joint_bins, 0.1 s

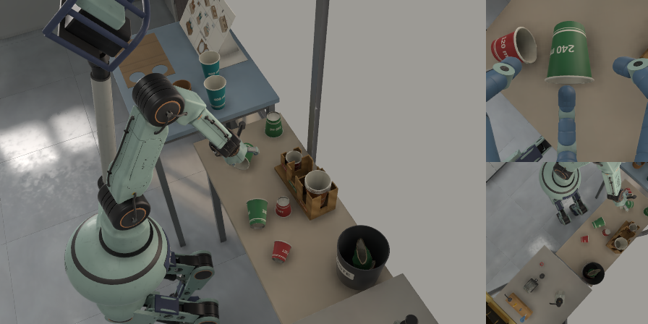R joints -25 11 135 81 17 9, 322 262 91, 17 48 -86, 48 -80 -35, 71, tips 0 -62 147, 54 31 146, 5 -3 135. Torso joints 148. Base. Camera 249 -868 1437, 5 63 -77, 99 -15 -6

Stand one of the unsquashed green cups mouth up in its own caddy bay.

128 128 129 134 129 123 127 128 128 128 128 128 128 128 128 128 128 128 128 128
